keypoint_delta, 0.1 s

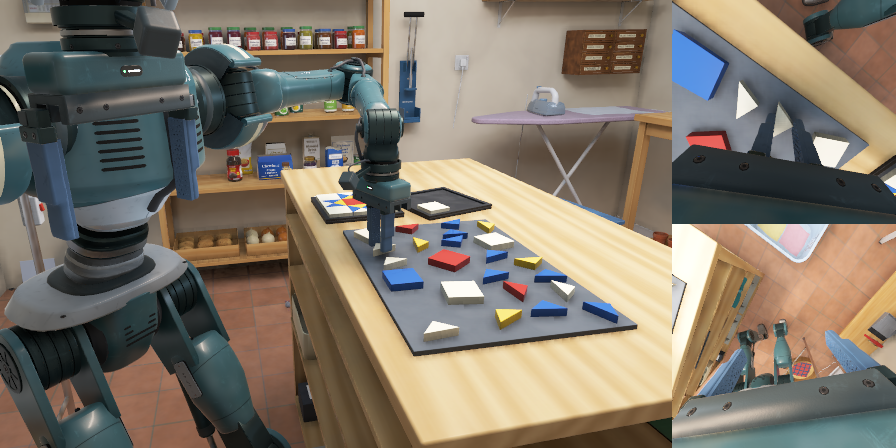R -174 123 416, 0 100 0, -54 0 -84, 110. L 75 343 877, 0 100 1, -54 0 84, 25. Base. Camera 376, -1 33 94, 100 2 0

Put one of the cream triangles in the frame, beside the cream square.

R500500500 L512481516503501494496501505 B500500500
